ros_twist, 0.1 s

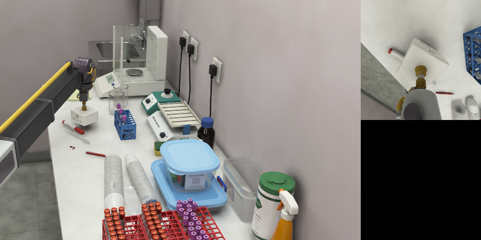R 966 274 84, 0 0 -100, 56 -83 0, 0. Camera -463 -860 913, 82 39 -43, 46 -88 7

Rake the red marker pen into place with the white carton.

twist: {linear: {x: -0.110, y: -0.180, z: -0.005}, angular: {x: -0.01, y: -0.01, z: 0.46}}
gripper: {position: 0.000}
